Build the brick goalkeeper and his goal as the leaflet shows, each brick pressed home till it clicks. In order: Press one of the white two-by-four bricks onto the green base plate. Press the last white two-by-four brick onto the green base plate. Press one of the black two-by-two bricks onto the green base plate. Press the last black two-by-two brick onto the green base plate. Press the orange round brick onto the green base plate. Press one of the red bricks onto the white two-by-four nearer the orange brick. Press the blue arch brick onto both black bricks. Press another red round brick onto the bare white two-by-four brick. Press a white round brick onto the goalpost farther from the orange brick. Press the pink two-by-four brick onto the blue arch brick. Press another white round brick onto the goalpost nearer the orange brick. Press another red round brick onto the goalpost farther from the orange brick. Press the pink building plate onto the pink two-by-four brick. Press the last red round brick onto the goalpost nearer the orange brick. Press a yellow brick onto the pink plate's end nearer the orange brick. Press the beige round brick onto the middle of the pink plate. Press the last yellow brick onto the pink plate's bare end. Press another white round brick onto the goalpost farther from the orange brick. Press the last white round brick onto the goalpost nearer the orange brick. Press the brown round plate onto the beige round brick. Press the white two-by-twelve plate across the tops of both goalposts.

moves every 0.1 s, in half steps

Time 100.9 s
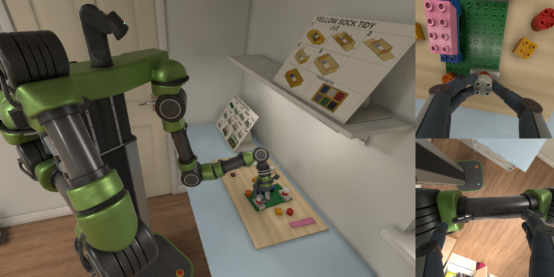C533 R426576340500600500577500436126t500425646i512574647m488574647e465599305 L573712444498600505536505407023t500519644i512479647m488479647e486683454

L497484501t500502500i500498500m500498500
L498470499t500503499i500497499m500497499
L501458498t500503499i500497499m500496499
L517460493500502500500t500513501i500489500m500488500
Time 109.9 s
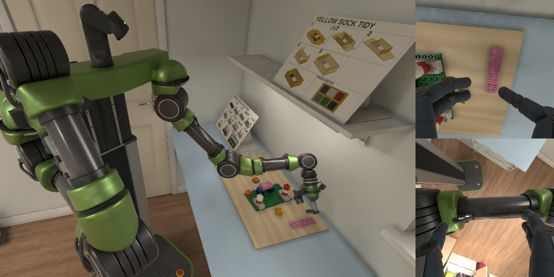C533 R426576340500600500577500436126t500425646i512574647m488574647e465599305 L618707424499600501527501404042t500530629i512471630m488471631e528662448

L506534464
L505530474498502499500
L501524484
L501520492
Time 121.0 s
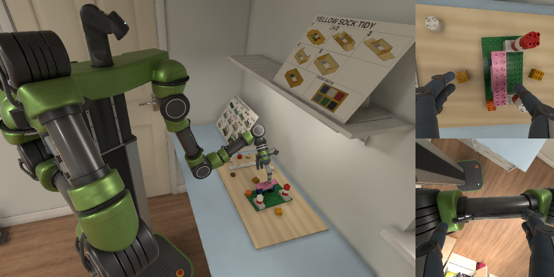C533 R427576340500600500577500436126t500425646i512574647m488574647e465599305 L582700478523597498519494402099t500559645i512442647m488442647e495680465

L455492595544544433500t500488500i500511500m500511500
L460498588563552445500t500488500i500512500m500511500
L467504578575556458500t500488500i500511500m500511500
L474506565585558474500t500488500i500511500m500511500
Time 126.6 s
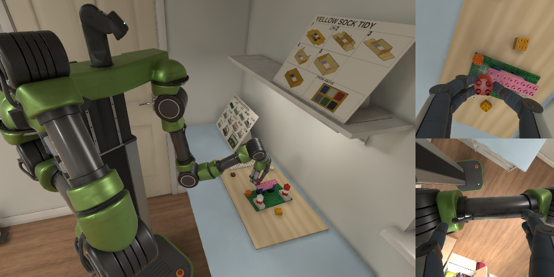C533 R426576340500600500577500436126t500425646i512574647m488574647e465599305 L571698456497600499583503555022t500519644i512480646m488481646e483683453

L511516398496554501500
L508526433497534501500
L504532463497520501500
L501524485
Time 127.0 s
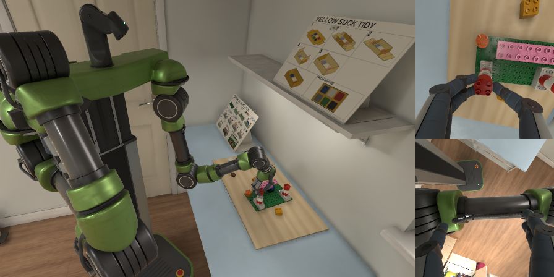C533 R426576340500600500577500436126t500425646i512574647m488574647e465599305 L573702445496600499593504538022t500519644i512480646m488481646e482684451

hold
hold
hold
L500506500
L503512499500502500500
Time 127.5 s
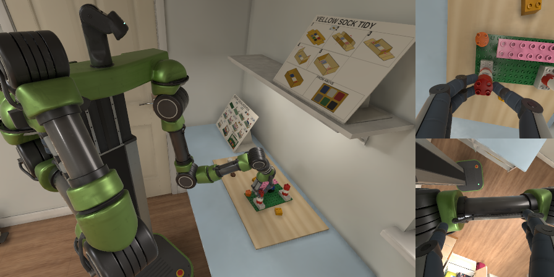C533 R426576340500600500577500436126t500425646i512574647m488574647e465599305 L573704444496600498593505536022t500519644i512480646m488481646e481684451

L503512499
L500510500
L500508500
L497508501
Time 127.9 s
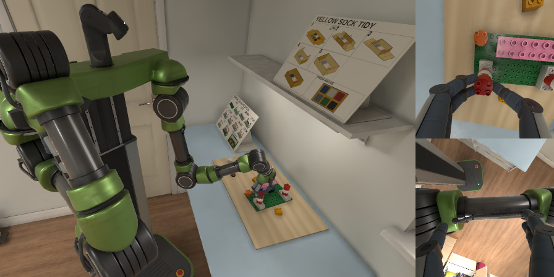C533 R426576340500600500577500436126t500425646i512574647m488574647e465599305 L573706444495600498593505536022t500519644i512480646m488481646e481684451

L497512501
L497518501t500476489i500523490m500523490
L497522501
L497524501
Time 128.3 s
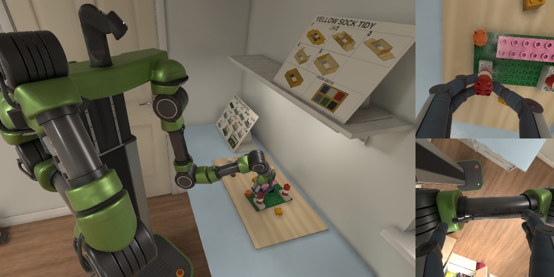C533 R426576340500600500577500436126t500425646i512574647m488574647e465599305 L573707444496600498593504536021t500519644i512480646m488482646e480684451

hold
L497518501t500474488i500522492m500522491
L499508502
L497500501
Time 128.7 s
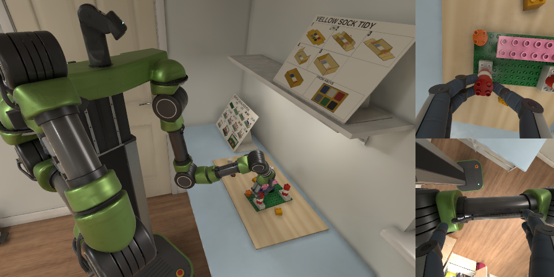C533 R426576340500600500577500436126t500425646i512574647m488574647e465599305 L573707444496600498593504536021t500519644i512480646m488482646e481684451

L497498501
hold
hold
hold
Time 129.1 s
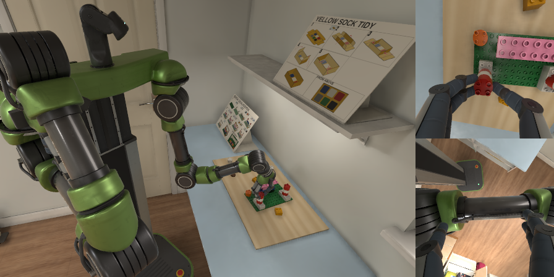C533 R426576340500600500577500436126t500425646i512574647m488574647e465599305 L573707444495600498593505536022t500519644i512480646m488481646e481684451

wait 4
L499502502
hold
hold
hold
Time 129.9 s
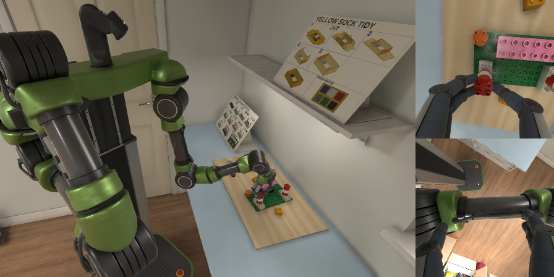C533 R426576340500600500577500436126t500425646i512574647m488574647e465599305 L573707444495600498593505536022t500520644i512480646m488481646e481684451

hold
L497500501t500487495i500512496m500512496
L497498501t500501500i500501500m500501500
L497492501t500501500i500499500m500499500
L499484502t500502500i500497500m500497500
L499470502t500502500i500496500m500496500
L500458500500498500500t500508501i500492500m500491500
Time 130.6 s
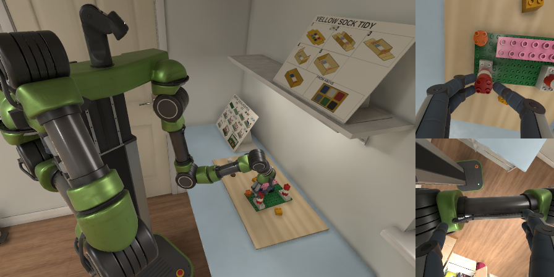C533 R426576340500600500577500436126t500425646i512574647m488574647e465599305 L573705444495600498593505536028t500523644i512477647m488478647e481684451

L508460496501486498500t500512501i500488500m500487500
L518472489501470498500t500511501
L534490482501446498500i500494500
L546502476501424498500
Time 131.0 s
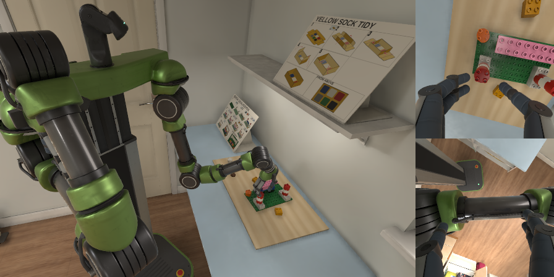C533 R426576340500600500577500436126t500425646i512574647m488574647e465599305 L575700443496600498589504546050t500534645i512466647m488466647e487683450

L556514471503410497500
L560524467503402497500t500501500
L560534467504404495500
L557540469504408495500
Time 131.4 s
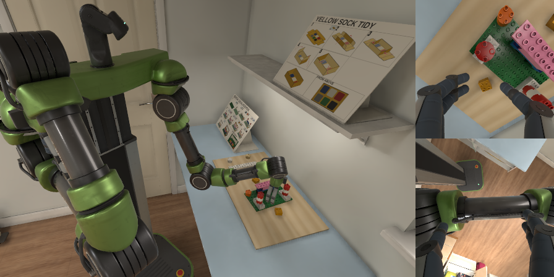C533 R426576340500600500577500436126t500425646i512574647m488574647e465599305 L585703438498600498553503585053t500536645i512465647m488465647e501678444

L549546474503422497500
L539550479503436499500
L523548489503458499500
L513540494500476500500
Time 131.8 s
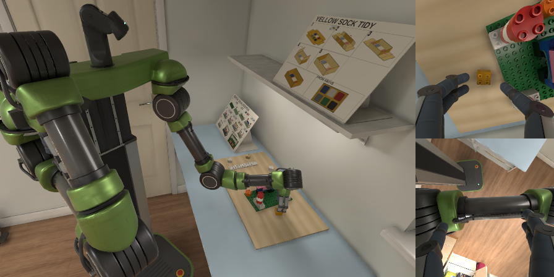C533 R426576340500600500577500436126t500425646i512574647m488574647e465599305 L594713433500600500507500600054t500536645i512465647m488465647e511673440

L503524499500490500500
hold
hold
L498500499
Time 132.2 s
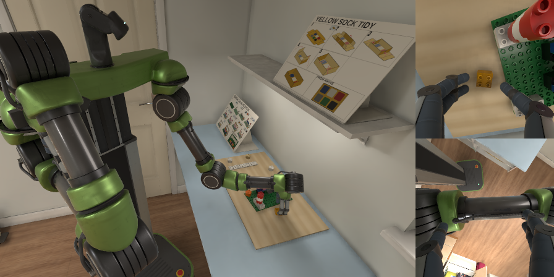C533 R426576340500600500577500436126t500425646i512574647m488574647e465599305 L595716433500600500503500600054t500536645i512465647m488465647e512672440

hold
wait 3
L497496501
hold
hold
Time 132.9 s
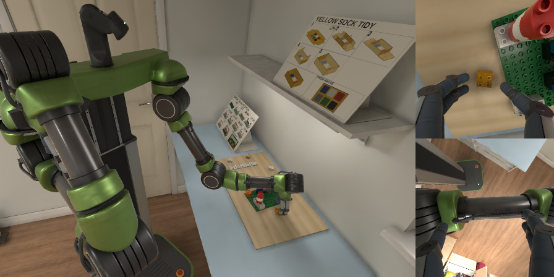C533 R426576340500600500577500436126t500425646i512574647m488574647e465599305 L595716433500600500503500600054t500536645i512465647m488465647e512672440

hold
L500510500t500496500i500504500m500504500
L500522500t500495500i500505500m500505500
L500530500t500495500i500505500m500505500
L498526499t500495500i500505500m500505500
